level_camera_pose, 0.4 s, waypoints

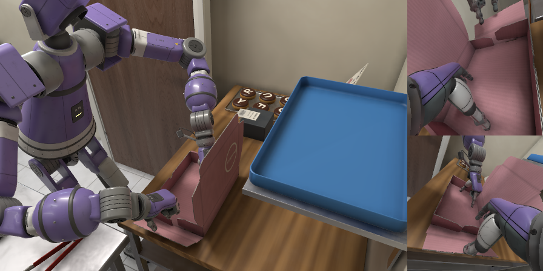R -140 722 550, 9 99 8, 70 -12 71, 47, tips 16 5 124, 15 91 126, 6 43 74, -10 40 66. L -21 806 755, 0 100 0, -23 0 97, 73, tips 15 13 123, 16 -106 123, 6 -44 74, -10 -40 66. Base. Camera 818, -3 62 79, 100 4 0
R465681387509599508570488571047t500500500i500500500m500500500r500500500 L495702439500600500477500597073t500500500i500500500m500500500r500500500 B500500500

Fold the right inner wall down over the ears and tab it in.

R457678376509599510567486573023t499514500i499482500 L495703439500600500477500597058t501493502i500511503
